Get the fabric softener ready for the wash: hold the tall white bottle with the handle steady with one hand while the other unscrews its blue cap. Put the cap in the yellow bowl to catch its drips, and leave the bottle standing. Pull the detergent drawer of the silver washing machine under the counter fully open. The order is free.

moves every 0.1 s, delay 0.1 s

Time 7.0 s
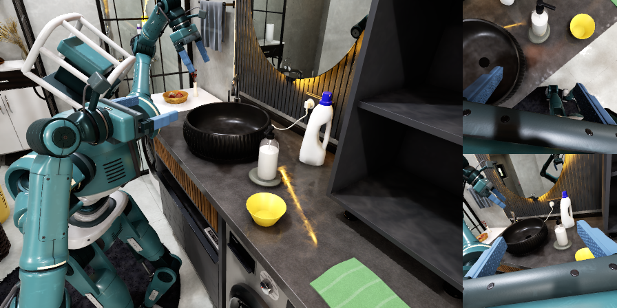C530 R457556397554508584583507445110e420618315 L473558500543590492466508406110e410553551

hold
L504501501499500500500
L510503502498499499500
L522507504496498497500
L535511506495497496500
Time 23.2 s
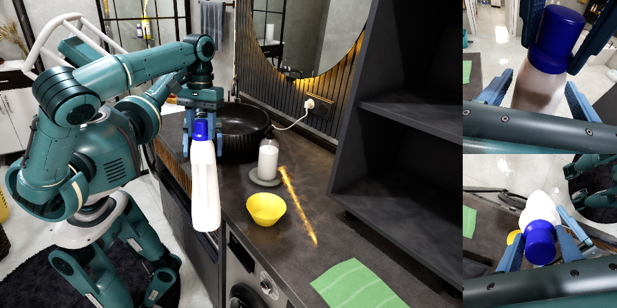C530 R479583415500599489409505541048e426542369 L481597412506526404400500494080e461560534

R499484501 L499500493497502500500
R499485501 L499500494498502499500
R499489501 L498500496499502499500
R499493500 L498500498
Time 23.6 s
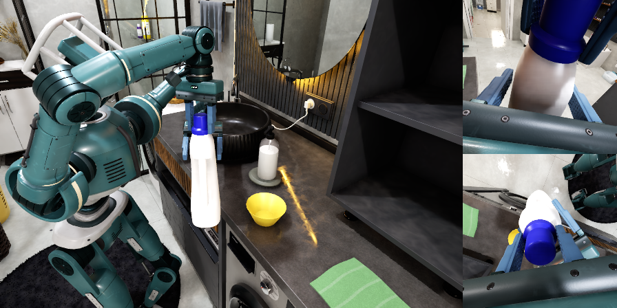C530 R479579415500599489409505541048e426541371 L481597409503522403400501497080e465563533

hold
R499495500 L499499500499500500460
L499499500499500500460
L499500500500500500460
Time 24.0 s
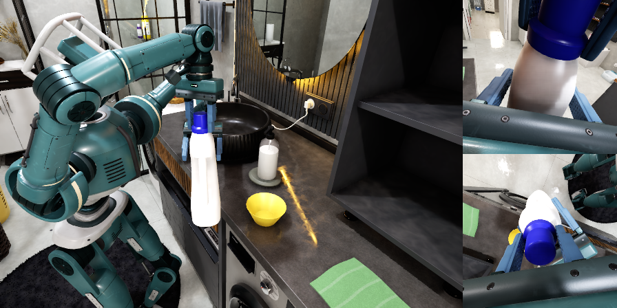C530 R479579415501599489409505541048e426541371 L481597408503522402400500497076e466564533

L499499500500500500460
L498499500500500500490
L499499500500500499490
L499499501500500499490
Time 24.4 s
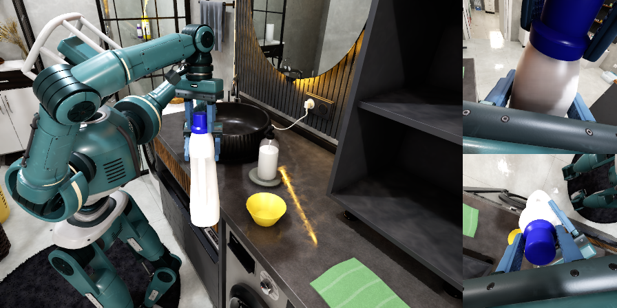C530 R479579415500599489409505541048e426541371 L481597408503522402400500497068e466564533

R500497501
R499499500 L498499500
R500501500
R500501500
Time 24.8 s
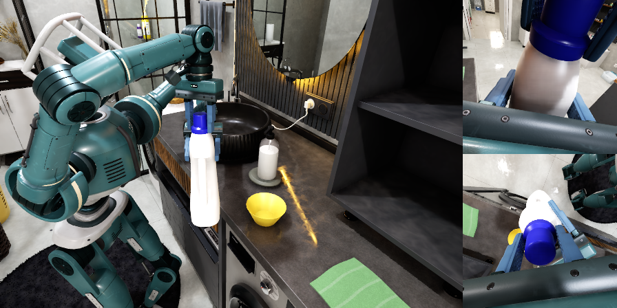C530 R479579415500599489409505541048e426541370 L481598408503522402400500497068e466564533

R500501501
hold
hold
R500500500500478502500
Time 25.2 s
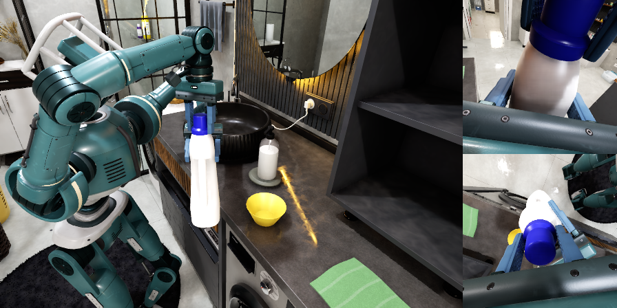C530 R479580415500599489409505541048e426541370 L481598408503522402400500497068e466565533

R500500500499456504500
R499500501499444506490
R498500502499443507490
R498500501499444508490e509509495
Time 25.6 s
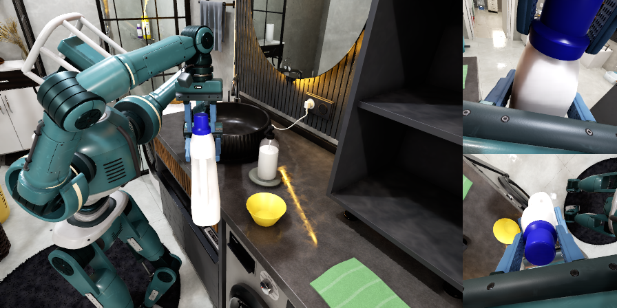C530 R479580415502599488401500483050e431545367 L481598409505522403400500495068e467566534

R499501501499444507500e505505496
R498501501499443507500e501501498
R498501500499444507500e501502498
R498500500499444508500e501502499
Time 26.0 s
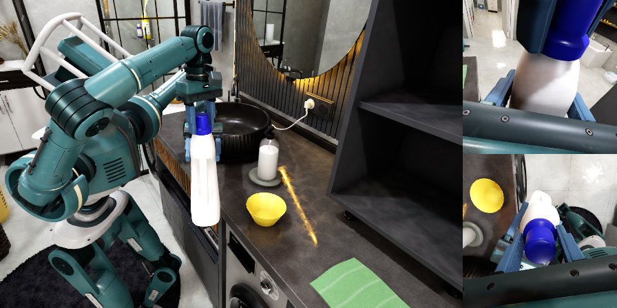C530 R479579415502599489443492418050e432546366 L482598409505522403400500495068e467566534

R499500500499444507500e501501500
R499501500499444507500e500500500
R499501500498444507500e499501500
R499500500499444507500e500500501
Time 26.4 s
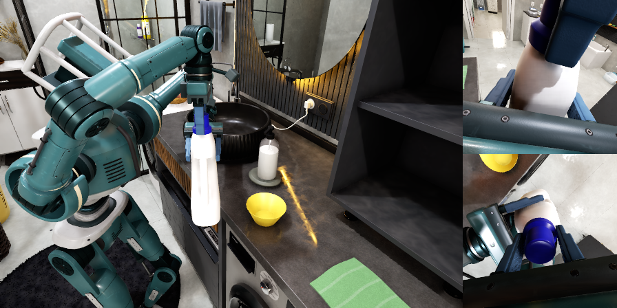C530 R479579415501599489520489403049e432546366 L482598409504522402400500496068e467565533

R500499501500446506500e501502499
R500499502500447506500e499501499
R500499502500446507500e501502500
R499499502500446507500e500501499
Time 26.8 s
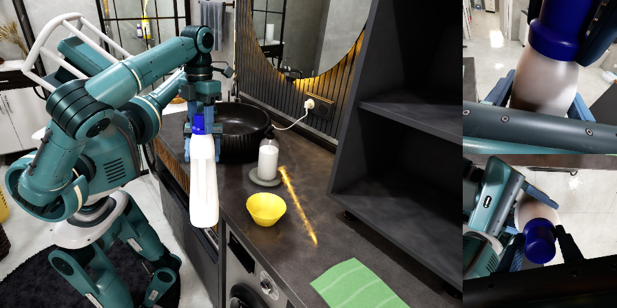C530 R479580415501599488584492447049e432547367 L481598408503522402400500497068e466564533

R499499501500446507500e498499499
R499499501500447507500e499500499
R499500501500447507500e500501499
R499500501500446508500e500501499
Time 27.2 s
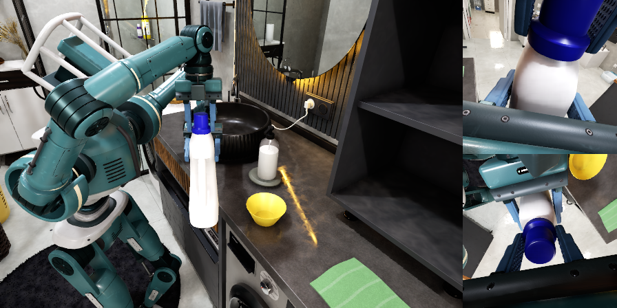C530 R479579415502599488597501522049e432547366 L481598408503522402400500497068e466565533

R498500501499446508500e501502500
R498499501499447507500e500501500
R498500500499446507500e499500500
R498500500499446507500e500500499
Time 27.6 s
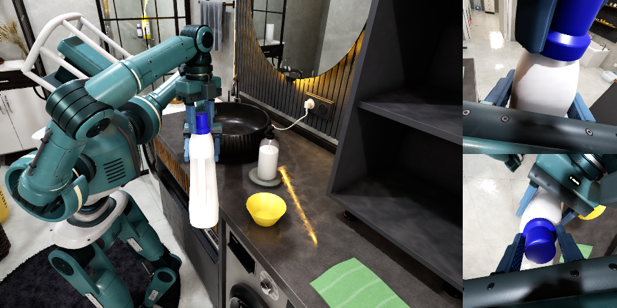C530 R479579415502599489552508585049e432547366 L481598408503522402400501497068e466565533

R498500500498446507500e499500500
R499498500498446507500e501502501
R499497500498448507500
R498497499498455506500
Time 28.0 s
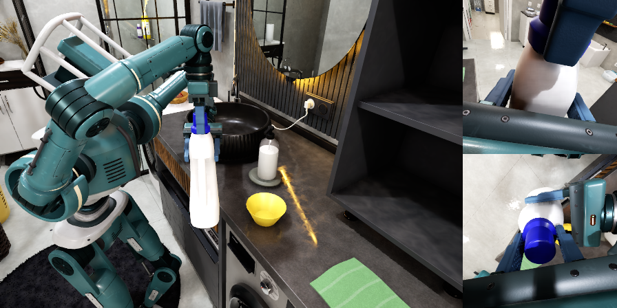C530 R479579415501599489475511596049e434548366 L481597408503522402400501497068e466565533

R499497499499464504500e506507496
R499497499499480502500
R499497499499493501500
hold
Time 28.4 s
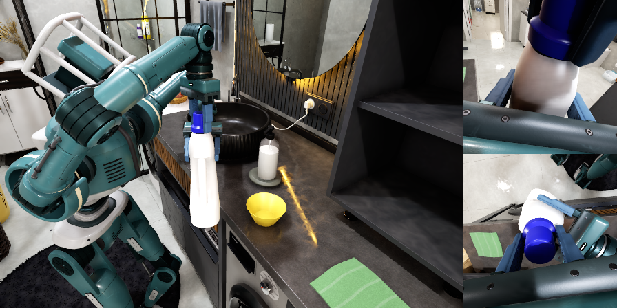C530 R479578415501599489437509577049e436550365 L481597408503522402400501497068e466564533

hold
R499495500500500500500
hold
hold
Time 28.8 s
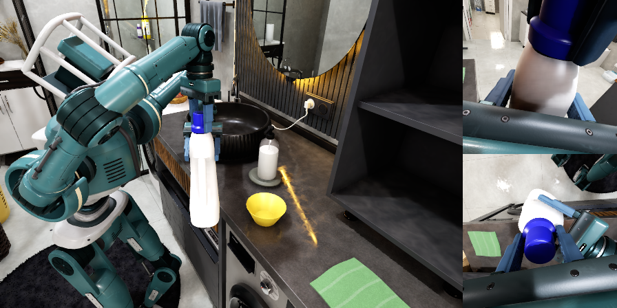C530 R479578415500599490436508577049e436550366 L481597408503522402400501497068e466564533

hold
R499495500
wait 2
R499495501
R499495501500500500514
R499499500500500500511
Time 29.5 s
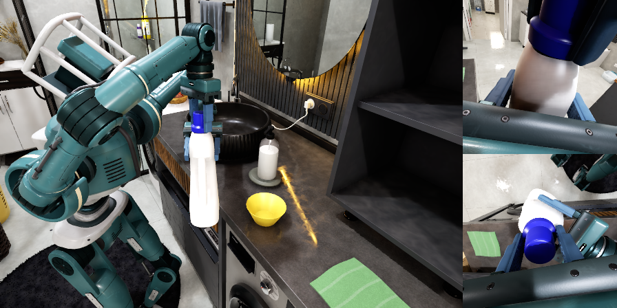C530 R479578415500599490436508577049e436550366 L481597408503522402400501497068e466564533

hold
hold
hold
R499501500499514498500
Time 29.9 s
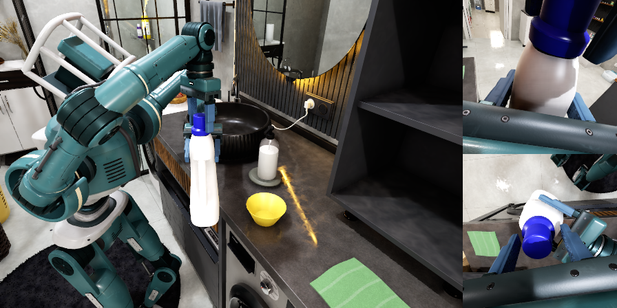C530 R479578415500599490436508577060e436550366 L481598408503522403400501497068e466564533

R499500500499535495500
R498497500499548494500e488488506
R498495501500552494500
R499494501501553494500
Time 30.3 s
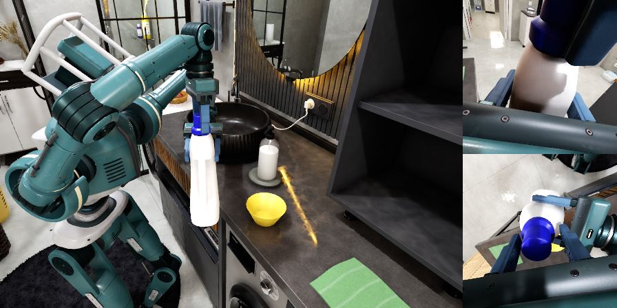C530 R479577415501599488484512598060e432546368 L481598408503522402400501497068e466565533

R500494501501553493489e487488509
R499494500500553494500e485487511
R498494501500553494500e487489512
R499496501500553494500e488491511
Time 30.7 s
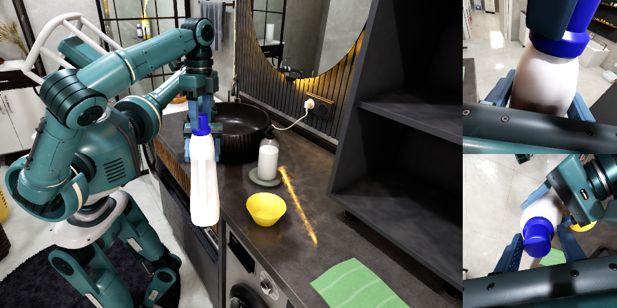C530 R479575415500599489558509581049e427541372 L481598408503522402400501497068e466565533

R500498500500553493500e488491510
R499499500500552493500
R498499501501552494460e488492511
R499499501501539495460
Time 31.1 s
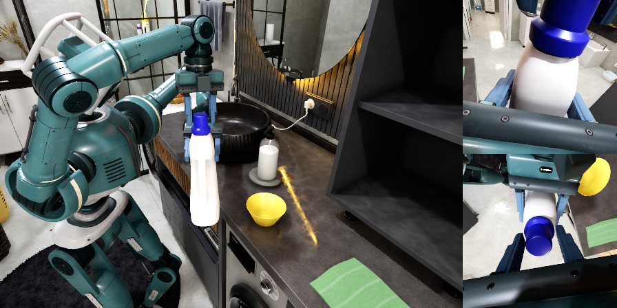C530 R479574416501599488599501516048e422538376 L481598408503522402400501497068e466565533

R499499500500518498460
R499500500500504499463
hold
R499500500500500500500
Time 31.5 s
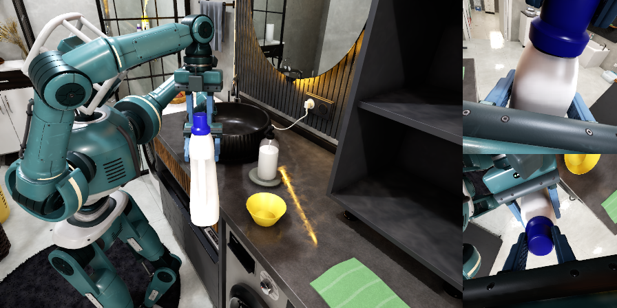C530 R479574416501599489599498490036e420537377 L481598408503522402400501497068e466565533

hold
hold
R499500500499486501500
R499500500499471503500
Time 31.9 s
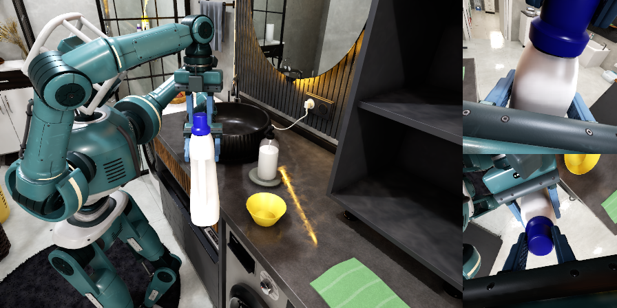C530 R479574416501599489600499498036e421537377 L481598408503522402400501497068e467565533

R498500500500460505500e508505492
R498500500500454506500
R498499500499451506500
R498500500499450507500e513509492
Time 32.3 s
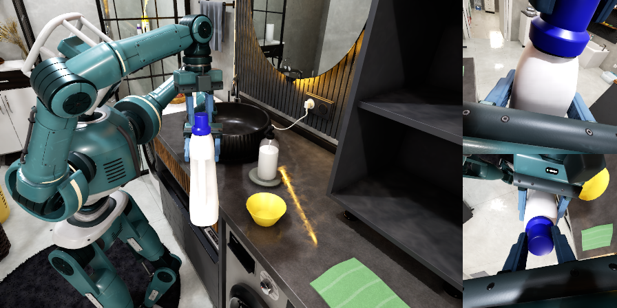C530 R479574415502599488581505559036e425540373 L481598408503522402400500497068e466565533

R499500500500450507500
R499500500500450506500
R499500500500451506500e510508494
R499500500499451506500e505504497
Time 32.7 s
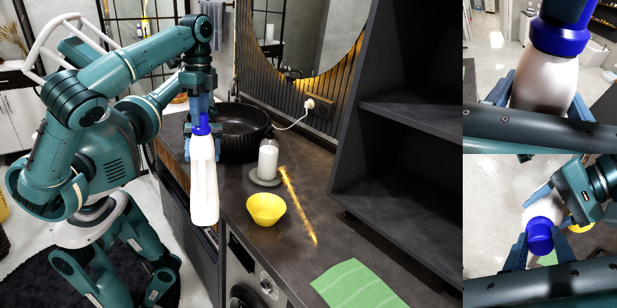C530 R479574415501599489520511597036e430544369 L481598408503522402400500497068e467565533

R499498500499450506500e503502499
R499497500500451506500
R499496500500457505500
R500497500500465504500e505505499
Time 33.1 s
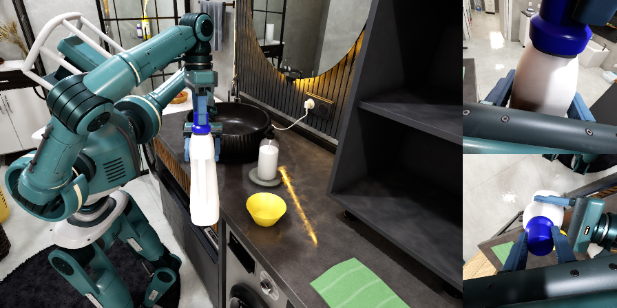C530 R479573415500599489452510587036e433546368 L481597408503522402400501497068e467565533

R499498501500480502500
R499499501500493500500
R499499500
R499499500500500500500
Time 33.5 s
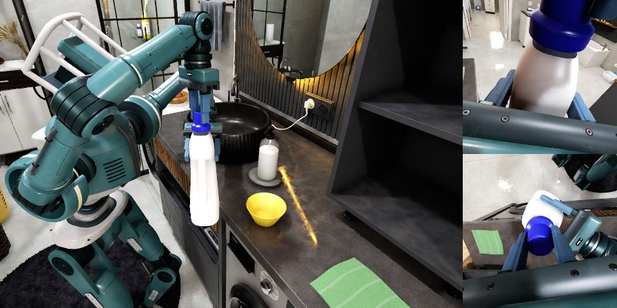C530 R479572415501599489437509577036e433547368 L481598408503522402400501497068e466565533

hold
hold
R499497500
R499493500
R500489499500502499500e494494506 L500497501
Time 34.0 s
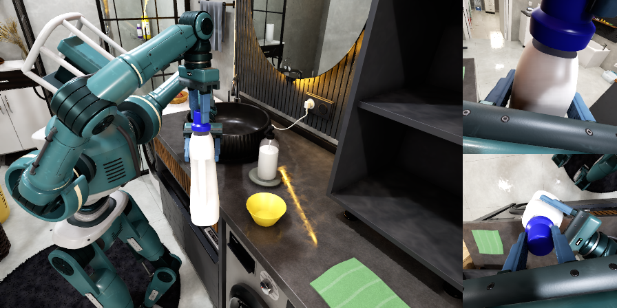C530 R479572415501599489437509577036e433546369 L481598408503522402400501497068e466565533

R502487497500505497500e490491507 L502496503500499500500
R504486493500511494500 L508495508501496500500
R507487489500516491500 L515493513501493500500
R510492486501522489500 L526490519501489500500
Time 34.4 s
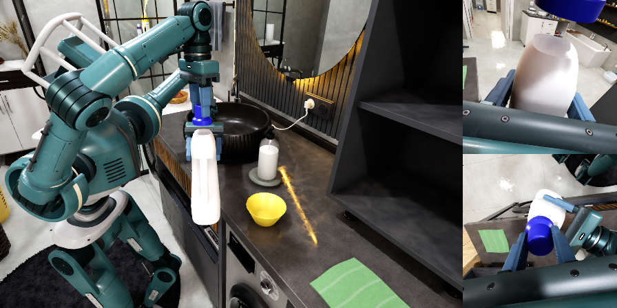C530 R480566413505599489447512584036e429543370 L484597410506523403400500493068e463562535

R513498485503527487500 L534489524502486500500
R515502484504530486500 L540485528502484500500
R516505485506531486500e487495487 L543485529502484500500
R516509488508531486500e488496488 L546486529501483500500
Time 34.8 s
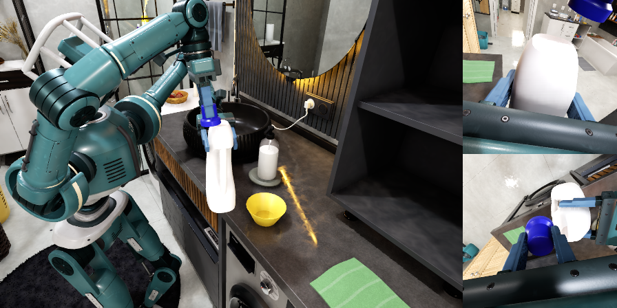C530 R487566406519597488487514598036e424542365 L499593421526526407404500473068e453555538

R516512491510531487500e491499488 L548489528500483500500
R517516494512532489500e495501490 L550490527500484500500
R518519497513531491500e497501492 L550491525500485500500
R517523499514531492500 L549492524500485500500
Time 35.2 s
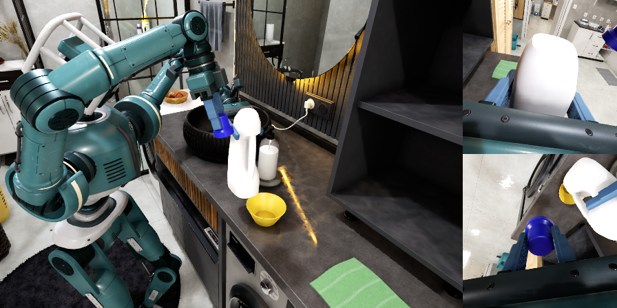C530 R494572403531595491534498594036e422542361 L520590433547527416413500451068e452555539

R517525502515530493500 L549495524500486500500
R517526505516529494500 L549497523500487500500
R516527507517528496500 L549499522500487500500
R516531509518529498500e508504502 L547500523500488500500
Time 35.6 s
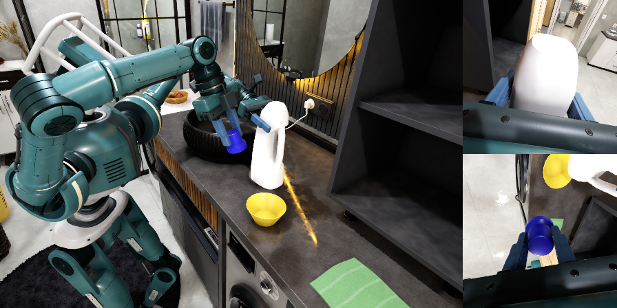C530 R502583404537593497569474567036e424543359 L542589443563527427424500435068e458559538

R517535512519529499500e510504505 L545502524500489500500
R518537514519530500500 L541503524501490499500
R518539515519530501500 L538504524501490500500
R518541518519529503500 L536505527500490500500
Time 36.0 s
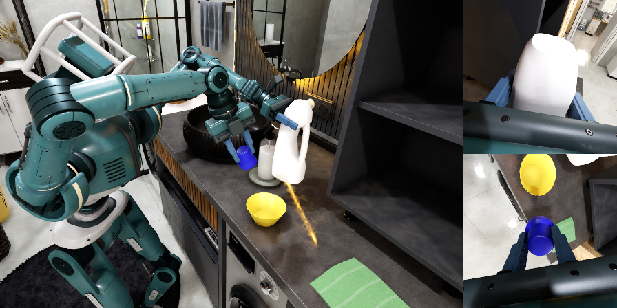C530 R510598409538592506590462523036e430546362 L562592454574526438436500423068e464562534

R517542520520529504500 L535507531500490500500
R518544521520529505500e522515513 L534509535500491500500
R518545522520529506500 L531508536501491500500
R517546523520528508500e528526510 L527507538501491499500
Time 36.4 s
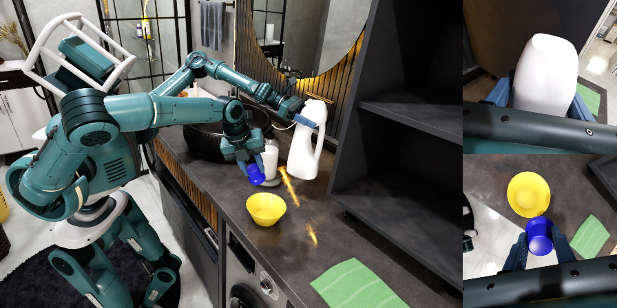C530 R519617418536592517591469473036e439553367 L578597469582527449447499415068e468564530

R516545524519527508500e529530509 L523509541500491500500e507514504
R515540522516523507500 L521511544500491500500e506513505
R512532518513519506500 L519510547500491500500e505508501
R507521512509513505500 L517509549500491500500e504506500
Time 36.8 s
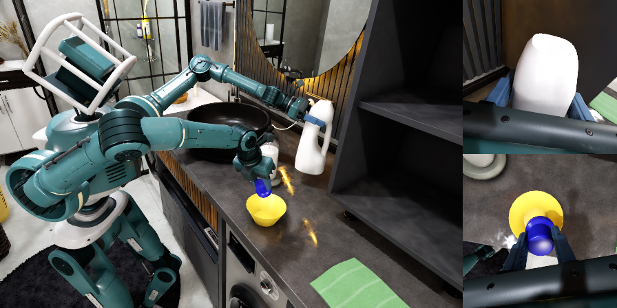C530 R526636428533590528576492436036e450564372 L589603487588526461459500409068e471570532

R503512508506508503500 L513509548500491500500e504505500
R501505503503504501500 L511509549500491500500e504505500
R500501500 L509509549501491500500e505506501
L507509544501492500500e505507501
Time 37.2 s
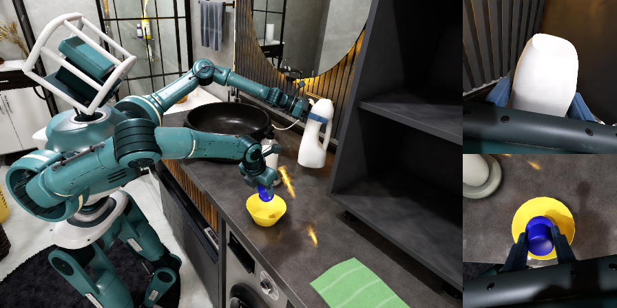C530 R528641431532589531569500427036e452567373 L596609509592526472471500404068e473574533

L505508537500493500500e504507501
L502507526500496500500
L501505517500497500500
R498498499 L499502508
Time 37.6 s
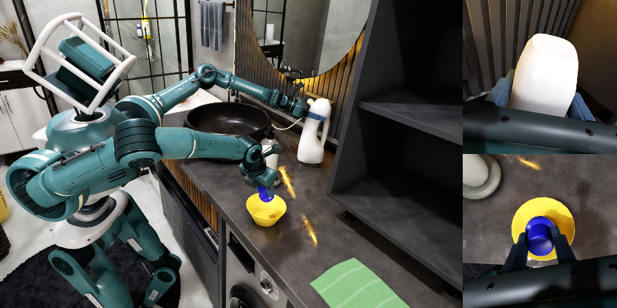C530 R528641431532589531569500428036e452567373 L598614524594526480479500402068e474578534

L498499502
L497497499
hold
hold
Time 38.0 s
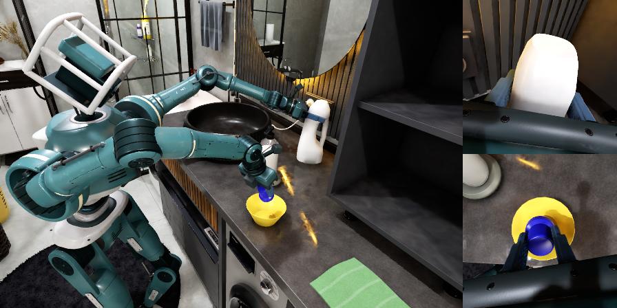C530 R528641431532589531569500428036e452567373 L599616525595526481480500402068e474578534

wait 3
R498498499 L497494498
hold
L497494498500500500500
R498499499 L497495499
hold
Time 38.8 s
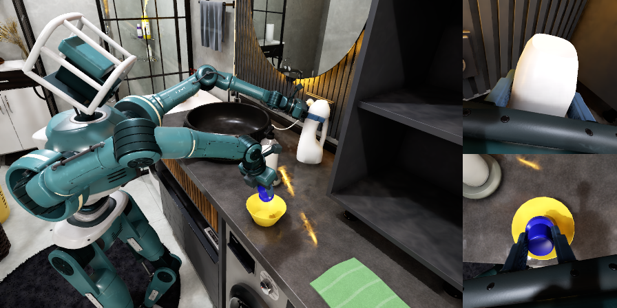C530 R528641431532589531569500428036e452567373 L598615525594527481481500402068e474578534

hold
R499502499
R499506500 L497497499
R500514501 L498498499
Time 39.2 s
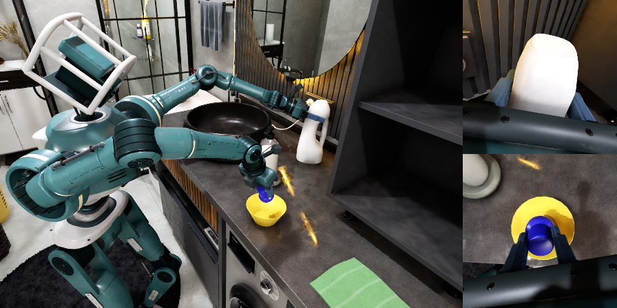C530 R528642430532589531569500428036e452568373 L598615525595527481480500402068e474578534

R500520501e508515497 L498499499
R501527502 L498500499
R501530501 L497500499
R500529502 L497500499
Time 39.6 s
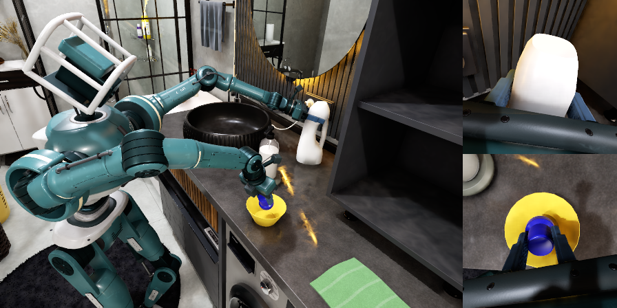C530 R529653431532589531569500428036e456574373 L598617525595527481480500402068e474580535

R500524501e507518498 L497500499
R499517501e505515497
R499511499 L498497499
R499506499 L497497499
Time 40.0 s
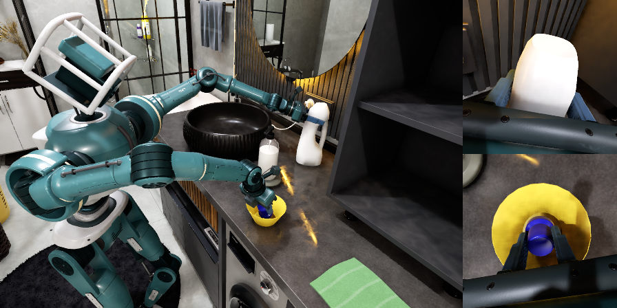C530 R529662432532589531569500428036e458580373 L598618525595527481480500402068e474580535

R499504500500500500515 L498500499500500500534
R499502500500500500510
hold
hold
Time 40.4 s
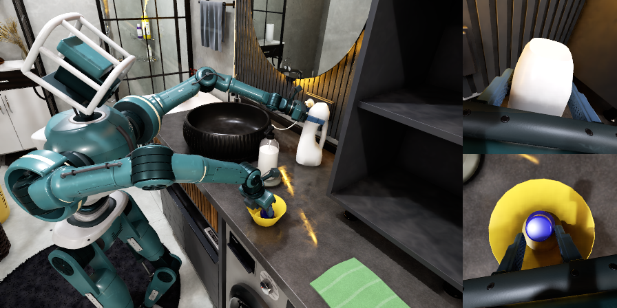C530 R529663432532589531569500428046e458581373 L598617524595526481480500402088e474581536

hold
hold
hold
hold
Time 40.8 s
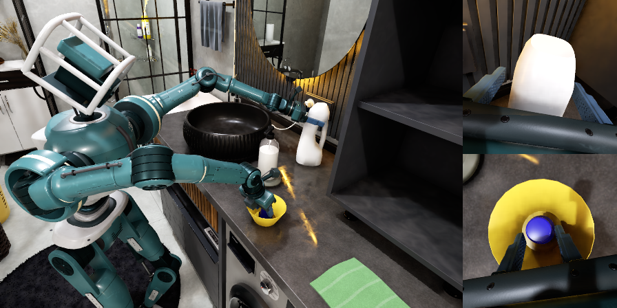C530 R529663432532589531569500428046e458581373 L598618524595526481480500402102e474581536

hold
hold
L500500501
R501500500 L501502501
L502502501
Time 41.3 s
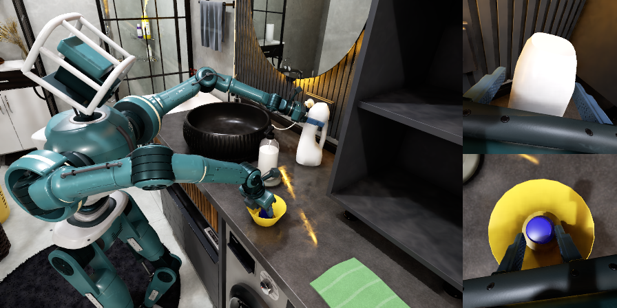C530 R529663432532589531569500428046e458581373 L598619525595527481480500402102e474581535

hold
hold
L499499500
R499496500 L496498501
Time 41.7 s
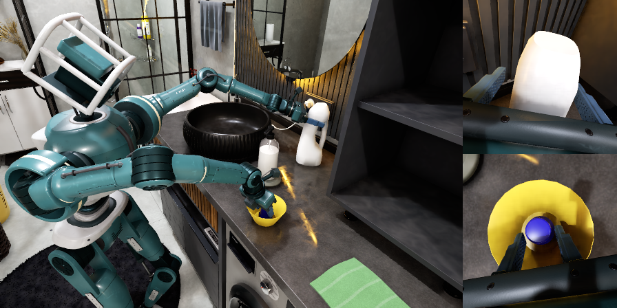C530 R529663432532589531569500428046e458582373 L598619525595527481480500402102e475581535

R498490499 L491495502
R497480496 L482491504
R495473494 L474487504e471513541
R490470492503500501500 L467484504e465521546
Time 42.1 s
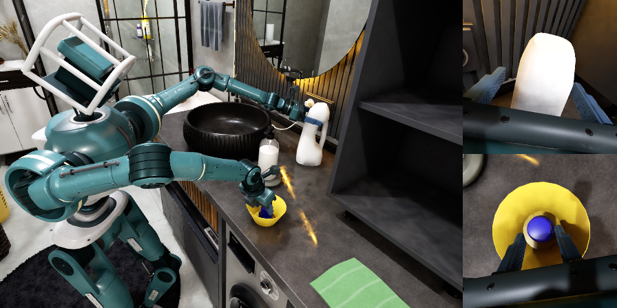C530 R528657431533589531569500427046e456577371 L593617526595527482481500402102e467583546

R485473488507500502500 L463481505500500501500e464518539
R476483481514501504500 L461483501500499504500e466509529
R469494475520502505500 L460486496501498507500
R465505472526503508500 L459491494502496511500
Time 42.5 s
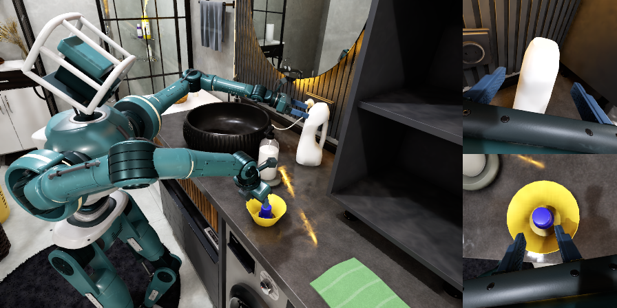C530 R520648424530585543568513428046e449574352 L577609528594530483482499402102e452588560

R464513472530505510490 L459496493502495515500
R468518475532507512500 L461499495502494517500
R472520478532509513500 L463501497502493517500
R478523483530511513500 L468503500502493515500
